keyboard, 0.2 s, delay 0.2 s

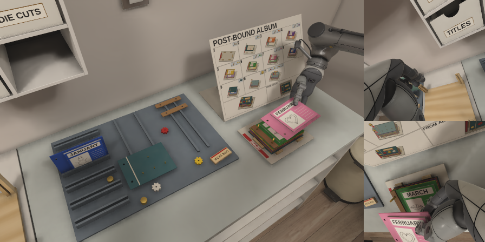R 377 572 599, -45 11 -89, -4 99 14, 0, tips 17 43 134, 23 60 135, 7 58 135, -12 54 130. L -395 307 127, 0 100 0, 81 0 -59, 104, tips 9 10 133, 25 -112 135, 7 -113 135, -11 -113 131. Base. Camera 1473, 0 74 67, 100 0 0

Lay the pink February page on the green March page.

R> a4 f15 w6
